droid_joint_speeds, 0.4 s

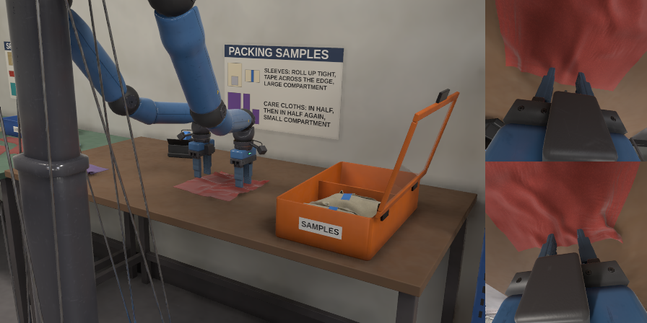R joints -15 28 54 0 -83 -75, 574 -88 30, -1 -1 -100, 100 -1 -1, 43. L joints -13 28 54 0 -82 -81, 582 100 31, 1 0 -100, -100 6 -1, 43. Torso joints 792. Base. Camera -800 -984 560, 81 53 -27, 55 -84 0

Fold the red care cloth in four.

[0.00, 0.05, -0.19, 0.00, 0.15, 0.00, 0.55, 0.00, 0.06, -0.22, 0.00, 0.16, -0.01, 0.54, 0.000, 0.000, 0.000, 0.000]
